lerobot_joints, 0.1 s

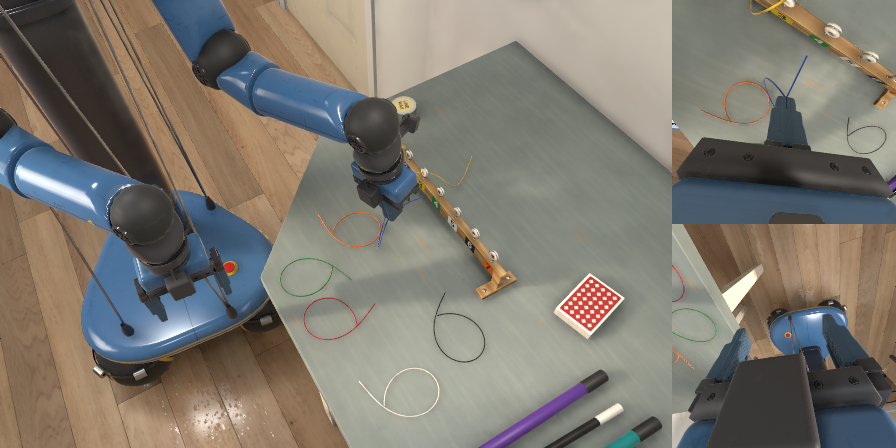R joints -36 31 68 0 -99 36, 515 99 887, 0 0 -100, 0 -100 0, 94. L joints 26 19 85 -8 -101 -95, 501 451 879, -2 14 -99, 93 37 4, 0. Torso joints 725. Camera 1013 194 1676, -55 17 -82, 40 91 -8
{"right_j1.pos": -35.9, "right_j2.pos": 30.8, "right_j3.pos": 68.3, "right_j4.pos": 0.0, "right_j5.pos": -99.2, "right_j6.pos": 35.9, "right_grip.pos": 100, "left_j1.pos": 25.6, "left_j2.pos": 19.0, "left_j3.pos": 85.1, "left_j4.pos": -8.0, "left_j5.pos": -101.3, "left_j6.pos": -95.2, "left_grip.pos": 0, "t1.pos": 724.9}

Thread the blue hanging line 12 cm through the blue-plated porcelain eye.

{"right_j1.pos": -35.9, "right_j2.pos": 30.8, "right_j3.pos": 68.4, "right_j4.pos": 0.0, "right_j5.pos": -99.2, "right_j6.pos": 35.9, "right_grip.pos": 100, "left_j1.pos": 24.7, "left_j2.pos": 10.0, "left_j3.pos": 97.3, "left_j4.pos": -13.8, "left_j5.pos": -103.3, "left_j6.pos": -102.4, "left_grip.pos": 0, "t1.pos": 724.9}
